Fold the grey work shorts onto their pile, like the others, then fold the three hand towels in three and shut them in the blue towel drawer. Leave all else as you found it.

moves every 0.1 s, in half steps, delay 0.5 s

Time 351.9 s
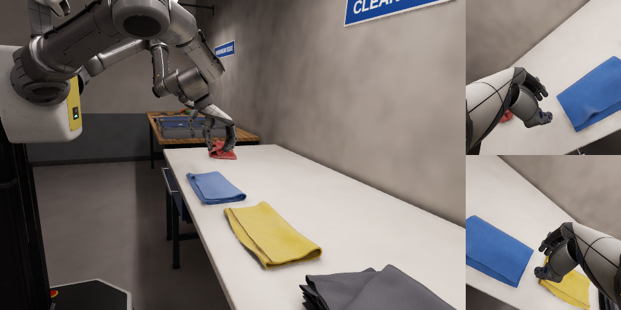C514 R491553482493600498594507533035t514525634i525576635m507576635r489577632e455466395 L468553546493600498406493467035t514475634i525424635m506424635r489423631e404451600

hold
B500502500
B501507500
B502515500
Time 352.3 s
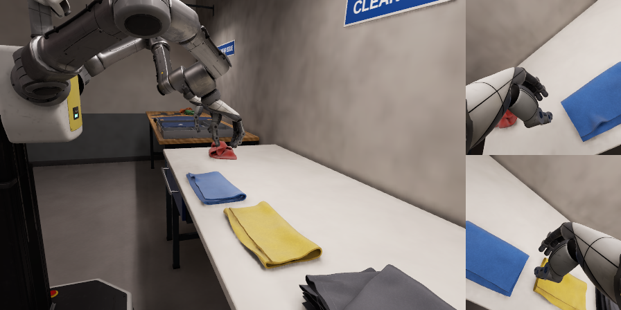C514 R496550482495600498594506533035t514525634i525576635m507576635r489577632e455466396 L473550548495600499406495467035t514475634i525424635m506424635r489423631e403450600

B504523500
B505532500
B507540500
R498498504 B508548500
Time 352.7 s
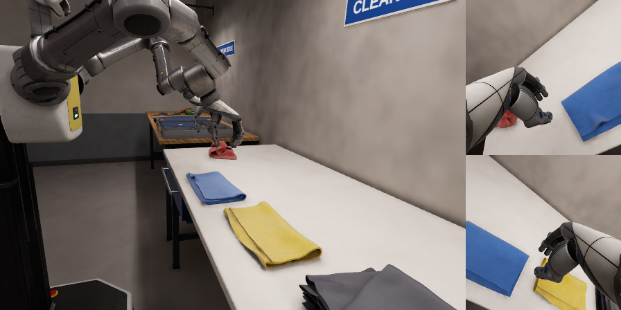C514 R496550482495600498594505533035t514525634i525576635m507576635r489577632e455466396 L472550548495600499406495467035t514475634i525424635m506424635r489423631e403450600

B509554499
B509559499
B510564500
B511568500
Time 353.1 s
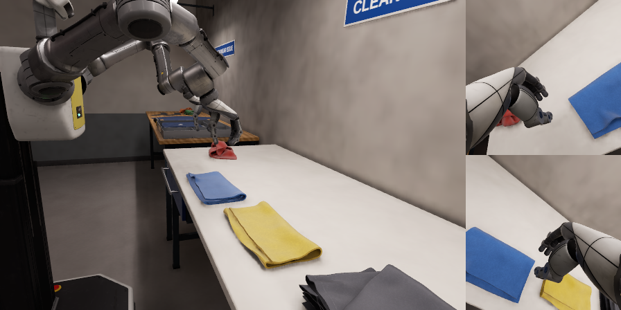C514 R494550493495600498594505533035t514525634i525576635m507576635r489577632e454466405 L470550559495600499406495467035t514475634i525424635m506424635r489423631e401450609

B512571500
B512572500
B512572500
B512572500
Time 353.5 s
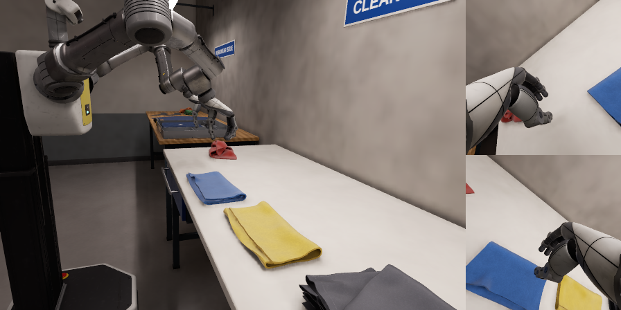C514 R490550516495600498594505533035t514525634i525576635m507576635r489577632e449466426 L466550582495600499406495467035t514475634i525424635m506424635r489423631e398450631

B511570500
B510568500
B510564499
B510559499
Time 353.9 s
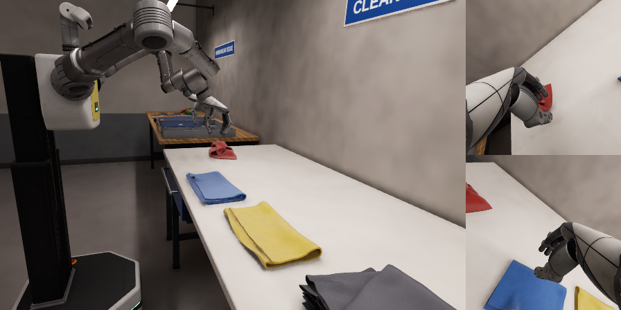C514 R484550546495600498594505533035t514525634i525576635m507576635r489577632e444466455 L461551612495600499406495467035t514475634i525424635m506424635r489423631e392450660

B509553500
B508547500
B507540500
B505533500
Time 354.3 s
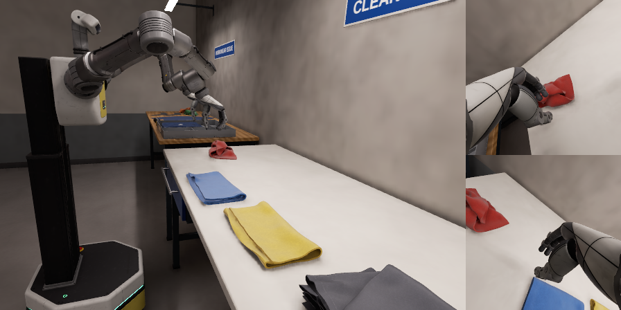C514 R479550575495600498594505533035t514525634i525576635m507576635r489577632e439466485 L456550641495600499406495467035t514475634i525424635m506424635r489423631e387450689

L498498496 B504525500
B502516500
hold
hold
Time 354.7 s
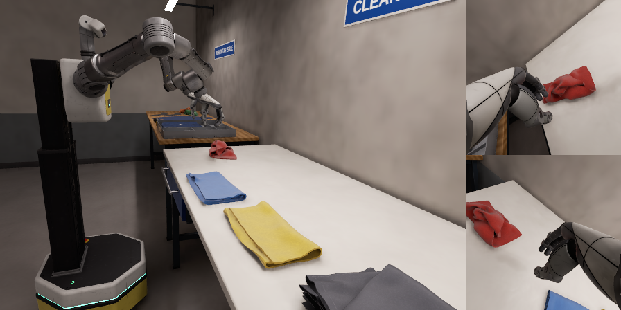C514 R475550597495600498594505533035t514525634i525576635m507576635r489577632e435466507 L452551663495600498406495467035t514475634i525424635m506424635r489423631e383450712

hold
R506500505500502500500i500501500m500501500r500499500 L510500501i500499500r500501500 B500500500
R514502517500504498500t500504499i500498500m500499500 L523502510500502498500t500495500i500501500m500501500
R529506533500506498500t500501500i500499500m500499500 L542506520500504498500t500499500i500500501
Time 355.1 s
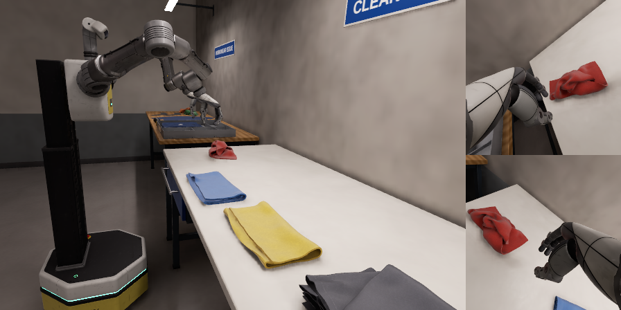C514 R473550606495600498594505533035t514525634i525576635m507576635r489577632e433466518 L450551672495600498406495467035t514475634i525424635m506424635r489423631e381450723

R542512542500510498500t500502500m499500500 L562512524500506498500t500498500i500501500
R554522549500514496500t500507499i499497500m500499500 L580520523500506496500t500502500e529536489
R558528551501516494500t500499500i500500501 L588528526501506494500t500501500e536542483
R556534549503516494500t500501500i500499500 L584534526501508494500
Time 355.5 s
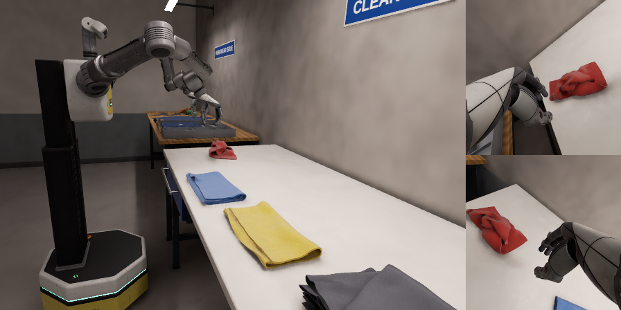C514 R474550606495600498595505532035t514525634i525577635m507577635r489576632e433466519 L452551671495600499406495467035t514475634i525424635m506424635r489424631e382450723

R552538547503516494500t499496501i500501500 L578538525501508494500
R546544544503514494500 L574544525501508494500
R543550540501514494500i500501500 L570550522501508494500e538564479
R539558536500514496500 L564560520500508496500
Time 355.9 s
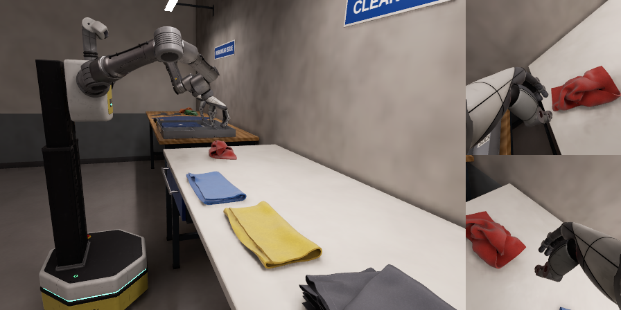C514 R484554615496600499597504525028t515530633i524574635m506576635r489576632e438468529 L466554676496600499404496471032t515473634i525425635m506425635r489424631e385455722

R535566533500514498500 L559566517500508496500
R530568527500512498500 L549570514500506496500
R522564522500512496500 L541566514500506498500
R513548515500508496500 L525548508500504498500
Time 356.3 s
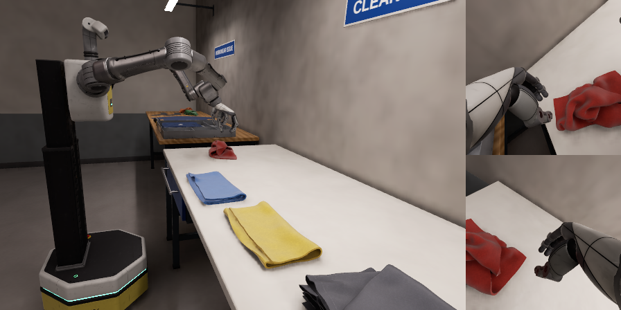C514 R496563624499600500599501514032t515527634i525575635m507575635r489576632e445475543 L483563681498600500403498477033t515474634i525425635m506425635r489424631e393465719

R507528509 L514528505e514538483
R500512502500502498500 L504512502e509522487
R498502500 L498504500
hold
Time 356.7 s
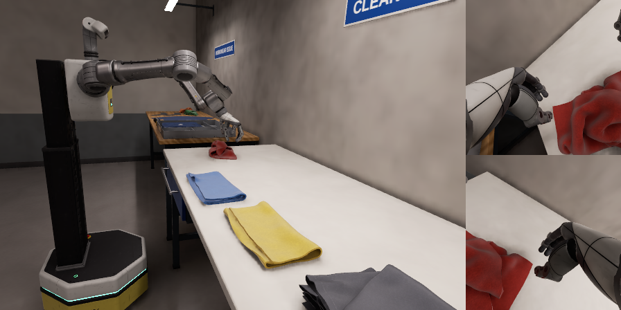C514 R503577631499600500600501504032t515527634i525575635m507575635r489576632e448485556 L496577685499600500402499482033t515474634i525425635m506425635r489424631e399479714

hold
hold
hold
hold
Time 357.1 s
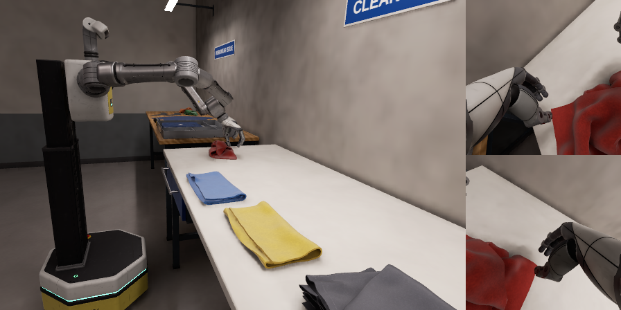C514 R505583632500600500600500501032t515527634i525575635m507575635r489576632e449491560 L499583686500600500401500483033t515474634i525425635m506425635r489424631e402486712

R498496498
hold
R498498500
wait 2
R498502500 L496502500500502500500
R498506500 L496508500
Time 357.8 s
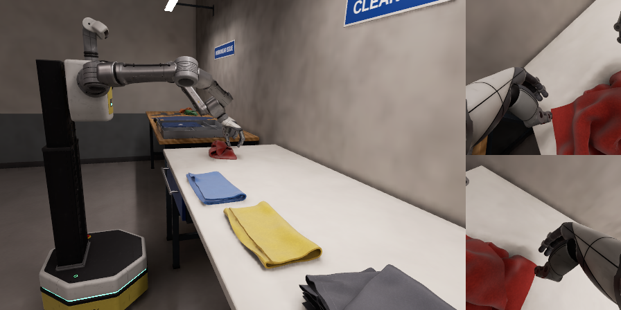C514 R505583632500600500600500501032t515527634i525575635m507575635r489576632e449491560 L499583686500600500401500483033t515474634i525425635m506425635r489424631e402487712

R496516500 L496516500
R496524500 L496524502
R498532500 L496532502500502500500
R498536500 L494536499500504500500
R498538500 L494538499
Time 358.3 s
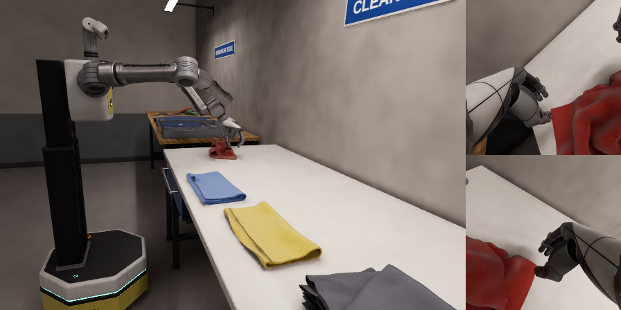C514 R505584632500600500600500501032t515527634i525575635m507575635r489576632e449491561 L499584686500600500401500484033t515474634i525425635m506425635r489424631e402487712

R498536500 L494538501500502498500e505536492
R498534500 L494534499500502498500
R498526500502500500500 L494528499
R496518502 L496520502500502500500
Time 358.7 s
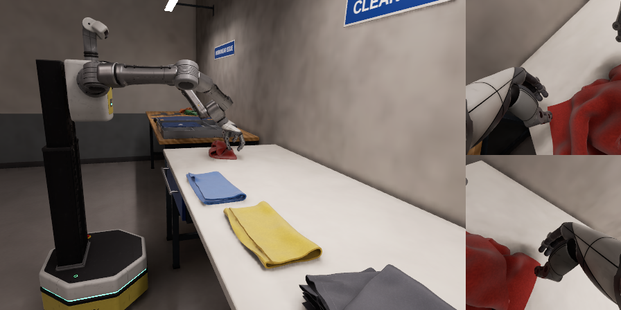C514 R505590632500600500600500501032t515527634i525575635m507575635r489576632e450494562 L499590686499600500401499485033t515474634i525425635m506425635r489424631e402491712

R496510500500500500500 L496512500
R498504500
Rt500499500
hold
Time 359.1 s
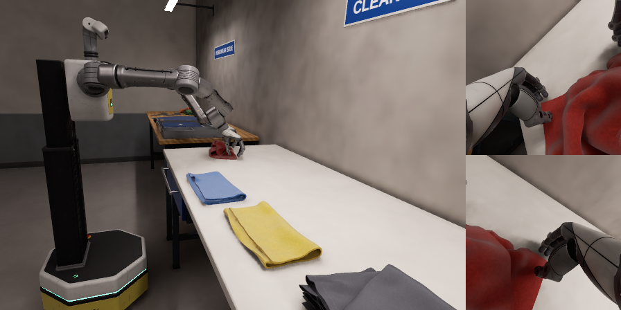C514 R505598632500600500600500501032t515527634i525575635m507575635r489576632e450499564 L498597686500600500401500487033t515474634i525425635m506425635r489424631e403497712

hold
R496504500t500501500i500499500r500497500 L496502500m500501500r500501500
R494504499t501504500i500495500m500496500r500494500 L494504499t501496500i500504500m500505500r500505500
R494506499 L494506499
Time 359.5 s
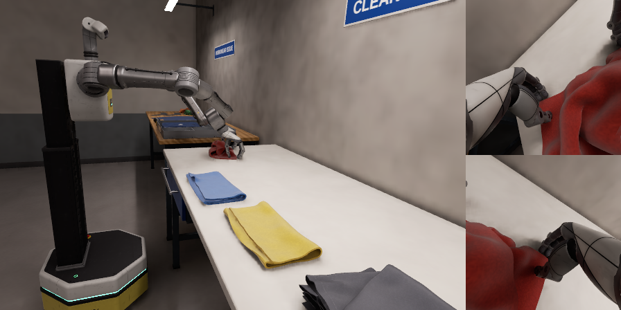C514 R505599632500600500600500501032t515527634i525575635m507575635r489576632e450501564 L498599686500600501401500487032t515473634i525425635m506425635r489424631e403500711

R494508499t501503500i500495500m500496500r500494500 L494506499m500505500r500505500
Rt501503500i500495500m500496500r500494500 L494506499t500497500i500504500m500505500r500505500
R496508500i500495500m500496501r500494500 Lm500505500r500505500
R496508500t500503501i500495500m500496501r500494500 L496506500t500498500i500504500m500505500r500505500
R496508500i500495500m500495500r500494500 L494506499t500497500i500504500m500505500r500505500
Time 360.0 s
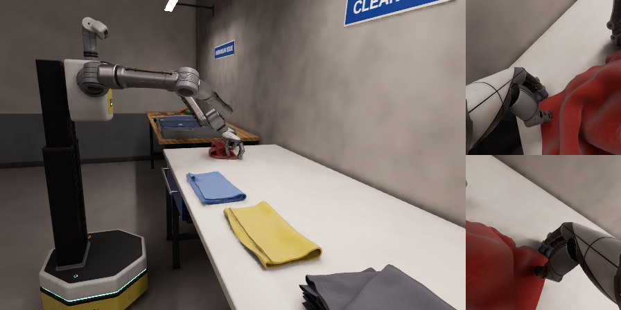C514 R505600632499600500600501501030t515528634i525574635m507574635r489573632e450501564 L498600686500600501401500487030t515472634i525426635m506426635r489426631e403500712

R496508500t501503501i500495500m500494500r500494500 Li500504500m500505500r500505500
R494508499t501505500i500495500m500494500r500494499 L494506499t500497501i500504500m500505500r500505500
Rt501506500i500494500m500495500r500494499 Li500504500m500505500r500505500
Rt501506500i500494500m500494500r500494500 L496506500t500497500i500504500m500505500r500505500
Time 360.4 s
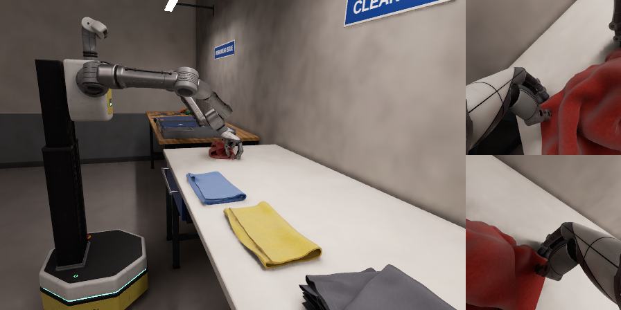C514 R504600632499600500600501501021t515531634i525567635m507568635r489565632e450502564 L497600686500600501401500487021t515469634i525431635m506433635r489433631e403501712

R498510500t501504500i500494500m500494500 Lt501495500i500504500m500505500r500505500
R498510500t500501500i500493499m500494500 Li500505500m500505500r500505500
Rt501504499i500495499 Lt501495500i500505500m500505500r500505500
Rt502516496i498492497m499496498 L498508500t500500499i500506500m500505499
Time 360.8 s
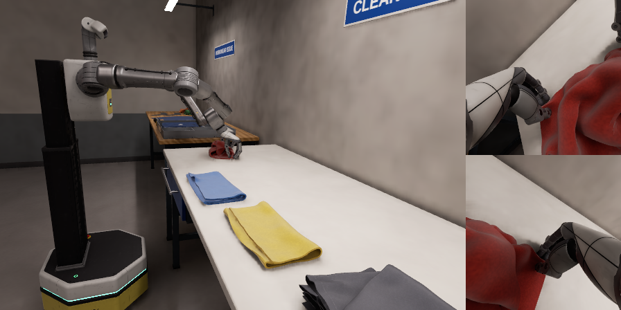C514 R504599632499600500600501501011t516534635i525561636m507562636r489558632e450501564 L496600686500600501401500487012t516466634i525436635m506439635r489439631e402500713

R496510500t503528490i496487494m499493495 Li499506500
Rt504536485i495482492m499490494 Lt500497500m500502499
Rt504534486 Lt501486497i498506497m499505498
Rt504534486 Lt503475492i497511495m499508496
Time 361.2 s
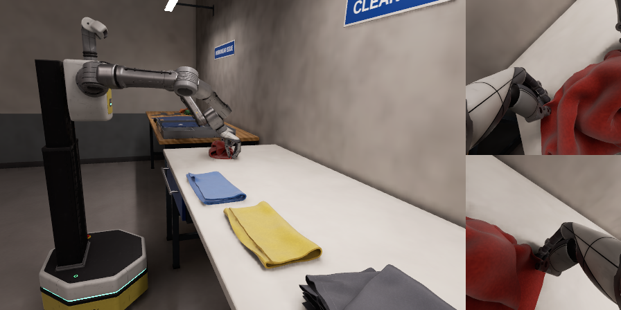C514 R503599632500600500600500501004t516536635i526556636m507556636r489552632e450501564 L496600686500600500401500487005t516463635i525440636m506444636r489446631e402500713

Rt504534486 Lt504467486i496516492m499511494
Rt504534485i496481491 Lt504467486i496516492
Rt504534485 Lt504467486m499511494
R498508500t504534485 L498506500t504467486i494515493
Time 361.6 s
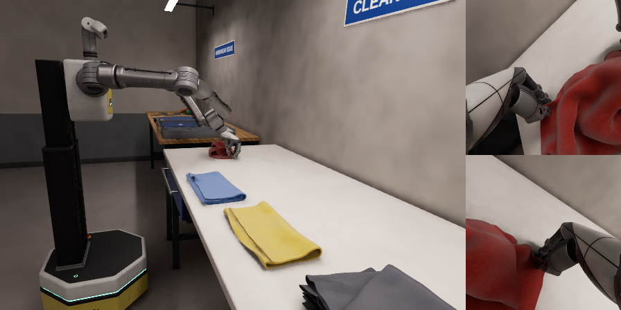C514 R503599632499600500600501501002t516538635i525555636m507556636r489552632e450501564 L496600685500600500401500487002t516465634i525446636m507447636r489449631e402500713

R498504500t504534485 L498500500t504468487i493515493
R498494500t504534485i494482492 L500492500t504468487
R498478498500498500500t504534485 L500476502t504468487
R498460498500496500500t504534486 L498458502t504469486i495518492
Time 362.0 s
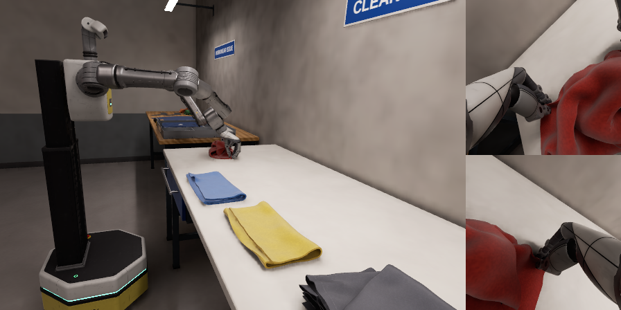C514 R503599632500600500600500501001t516538635i525555636m507556636r489552632e450501564 L496600685500600500401500487000t516462634i526448635m507447636r489449631e402500713

R498442498500494498500t504534485i494482492m499487494e499462492 L496442500t504469486
R498434496500494498500t504534485e499460490 L494434497t504469486e501452494
R500432496500496500500t504535485 L496434500t504469486e499448492
R502436496500496502500t504535485 L496436500500498500500t504469486e499452492
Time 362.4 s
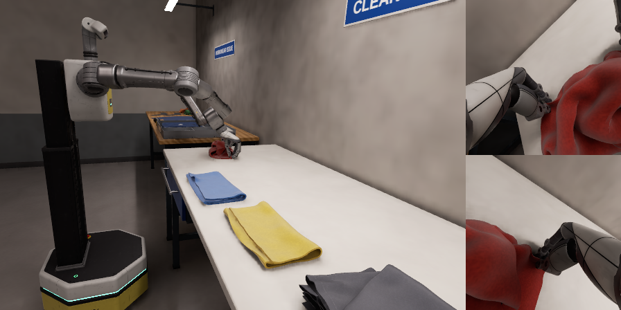C514 R503599632499600500600501501001t516538635i526554636m507557637r489552632e450501564 L496599685500600500401500487000t517460634i526445636m505447636r489449631e402500713

R504436496500494500500t504535485 L496436498t504469486e497452492
R503436494500494500500t504535485 L496436498t504469486e497454490
R503434494500494500500t504535485 L494436497t504469486
R503436494500494500500t504535485 L492436497500498500500t504469486
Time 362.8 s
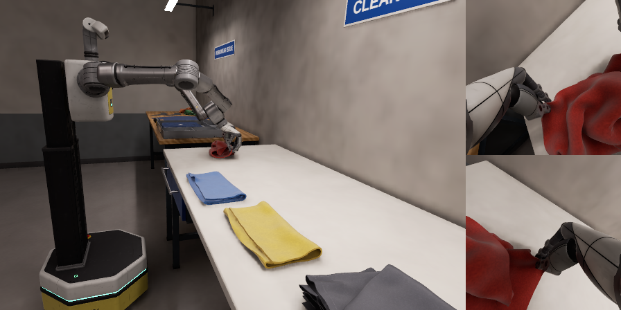C514 R504589632500600500600500505001t516538635i525554635m507557637r489552632e449493561 L496589685500600500401500488000t517460634i525444636m505447636r489449631e401491715

R505436494500494500500t504535485 L492436497t504469486
R505436494500494502500t504535485 L492436495500498502500t504469486
R505436494t504535485 L490436495500498502500t504469486e493456485
R505436492500496500500t504535485 L490436495500498500500t504469486e491456487
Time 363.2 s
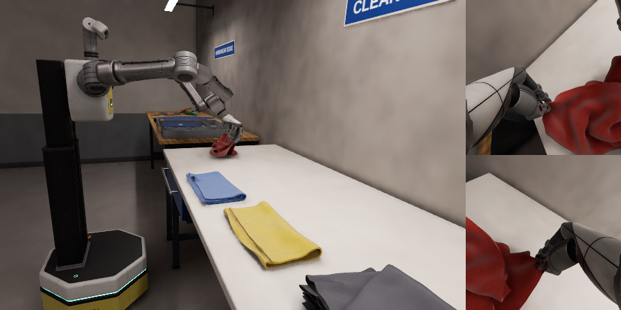C514 R505576631500600500600500508001t516538635i525554635m507557637r489552632e448485556 L496576685501600500401501487000t517460634i525444636m505447636r489449631e400480714

R503442492500494500500t504535485 L490442497500498500500t504469486e491464489
R503450494500494500500t504535485 L490450497t504469486
R502464496t504535485 L492466497t504469486
R500478498t504535485 L494478499t504469486
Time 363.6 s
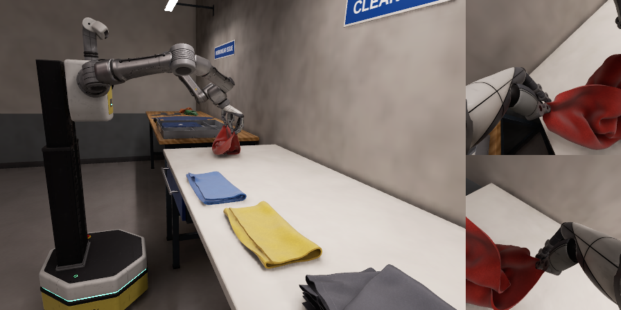C514 R506563630500600500599500513001t516538635i525554635m507557637r489552632e447479552 L495563684500600500401500485000t517460634i525444636m505447636r489449631e397470714

R500490498t504535485 L496490500t504469486
Rt504535485 Lt504469486
Rt504535485 Lt504469486
Rt504535485 Lt504469486
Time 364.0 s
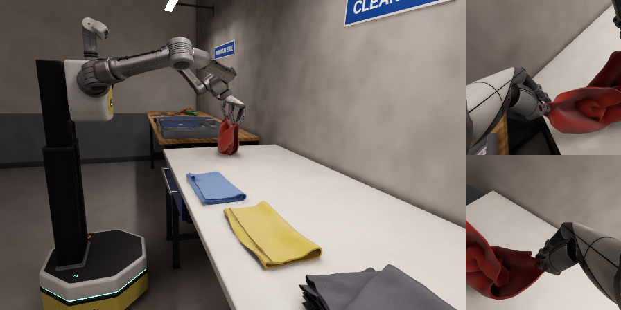C514 R507551628500600500599500516001t516538635i525554635m507557637r489552632e445474548 L494551683500600500401500484000t517460634i525444636m505447636r489449631e394461713

Rt504535485 Lt504469486
R496496502t504535485 Lt504469486
Rt504535485 Lt504469486
Rt504535485 Lt504469486
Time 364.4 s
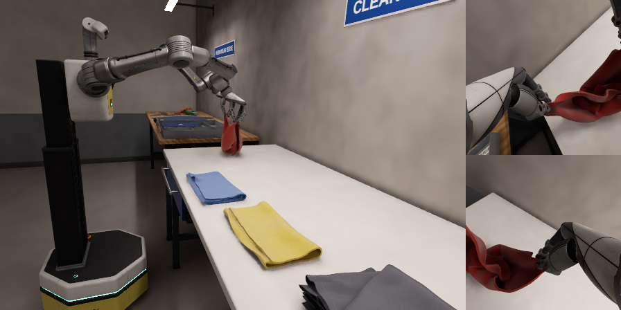C514 R508548628499600500599500516001t516538635i524554635m507557637r489552632e445473548 L494548683500600500401500484000t517460634i525444636m505447636r489449631e393459713

Rt504535485 Lt504469486
Rt504535485 Lt504469486
Rt504535485 Lt504469486
Rt504535485 Lt504469486
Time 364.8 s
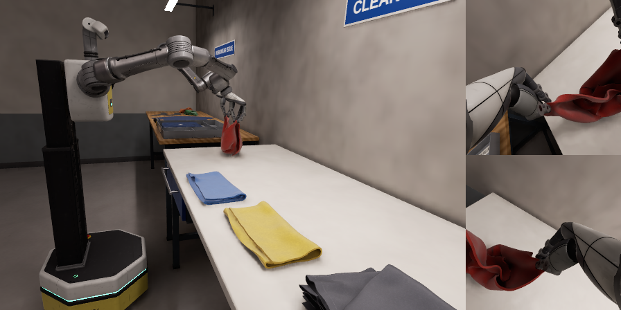C514 R508548628499600500599500516001t516538635i524554635m507557637r489552632e445473548 L494548683500600500401500484000t517460634i525444636m505447636r489449631e393459713

R498496498t504535485 L496496502t504469486
R499492494t504535485 L496492502t504469486
R499486488500502498500t504535485 L494486499500500498500t504469486
R500476478500504496500t504535485 L490476497500502498500t504469486
R503468470500506496500t504535485 L488468497502502496500t504469486
R503460462502508496500t504535485 L486460497502504496500t504469486
R506458458502508498500t504535485 L486458497502504496500t504469486e488478499
R506456456500508496500t504535485 L486456497500504496500t504469486e488476499
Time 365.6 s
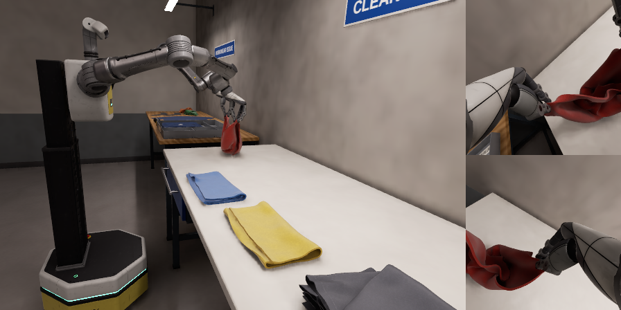C514 R508547627500600500599500516001t516538635i524554635m507557637r489552632e445472547 L494547683500600500401500484000t517460634i525444636m505447636r489449631e393459713

R506456456500508496500t504535485 L486458497500504496500t504469486
R506456458500508496500t504535485 L486456499500504498500t504470486
R506456458502508496500t504535485 L484456499502504498500t504470486
R506454458502508496500t504535485 L484456497502504496500t504470486
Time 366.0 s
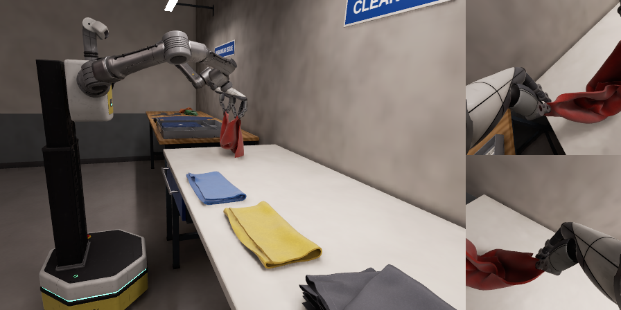C514 R510541620502600502599497511001t516538635i525554635m507557637r489552632e443469542 L492541683503600501401503487000t517460634i525444636m505447636r489449631e391455714

R504454458500508496500t504535485 L486456497502504496500t504470486
R504454458500508496500t504535485 L486456499500504496500t504470486e486480499
R506456460502508496500t504535485 L486456497500504496500t504470486
R506456458502508496500t504535485 L486458497502504496500t504470486
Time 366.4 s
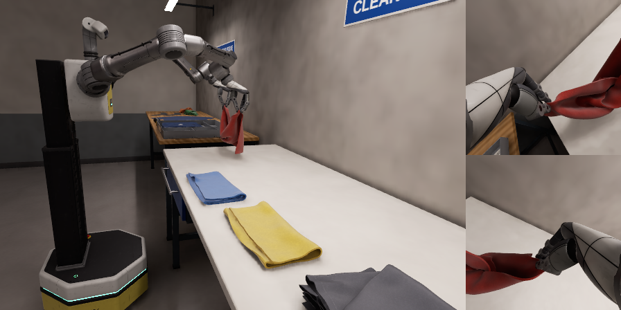C514 R512532611505600502600495506001t516538635i525554636m508557637r489552632e440465535 L490532682505600502401505489000t517460634i525444636m505447636r489449631e387450715

R506456458502508496500t504535485 L486456497502504496500t504470486
R506454460500508496500t504535485 L484456499502504496500t504470486
R505456462500508496500t504535485 L486456499500504496500t504470486
R503460466500506496500t504535485 L488460499500504498500t504470486e488484497
